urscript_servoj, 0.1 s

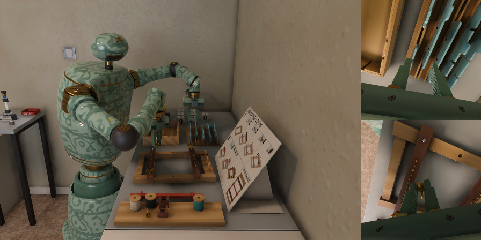R joints 87 30 -73 127 133 -135 2, 393 -94 113, 0 -1 -100, 61 79 -1, 14. L joints 117 57 -103 116 127 -102 22, 479 263 127, 0 0 -100, 92 39 0, 36. Torso joints 208. Base. Camera 797 -1134 602, -26 91 -32, 96 27 1
servoj([1.5200, 0.5154, -1.2753, 2.2147, 2.3220, -2.3529, 0.0336]) # right
rq_move(223) # right
servoj([2.0372, 0.9957, -1.8006, 2.0160, 2.2109, -1.7876, 0.3846]) # left
rq_move(171) # left
set_torso([0.208])
set_base([0.000, 0.000, 0.0000])

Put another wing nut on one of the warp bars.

servoj([1.4836, 0.3476, -1.3081, 2.2241, 2.3052, -2.4000, -0.0662]) # right
rq_move(255) # right
servoj([2.0389, 0.9961, -1.8001, 2.0168, 2.2126, -1.7884, 0.3854]) # left
set_base([0.000, 0.000, 0.0003])
